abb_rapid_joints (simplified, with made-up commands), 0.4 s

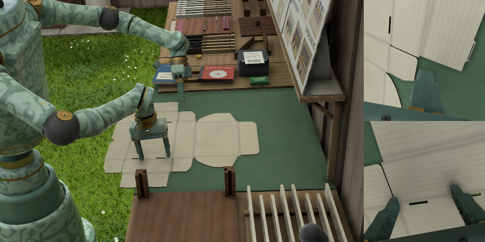R joints 73 31 -82 89 93 -98 -2, 528 -157 828, 10 0 -99, -99 2 -10, 76. L joints 77 34 -86 58 131 -72 30, 600 195 838, 4 -53 -85, 5 85 -53, 0. Torso joints 313. Base. Camera 731 -1510 1759, -7 86 -51, 100 4 -7
T_ROB_R: MoveAbsJ [72.6,31.4,-81.7,88.5,93.2,-97.7,-1.8], v10, fine, tool0;
T_ROB_R: g_MoveTo 75.9;
T_ROB_L: MoveAbsJ [77.3,34.4,-85.9,58.0,131.3,-72.4,30.1], v10, fine, tool0;
T_ROB_L: g_MoveTo 0.0;
Set_torso [313.2];
Set_base [0.0,0.0,0.0];

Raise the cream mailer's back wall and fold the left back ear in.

T_ROB_R: MoveAbsJ [72.5,23.6,-84.6,87.8,98.3,-101.4,6.8], v200, fine, tool0;
T_ROB_L: MoveAbsJ [75.6,33.9,-81.7,53.7,138.6,-76.6,25.5], v50, fine, tool0;
T_ROB_L: g_MoveTo 0.4;
Set_base [-0.1,0.0,0.0];
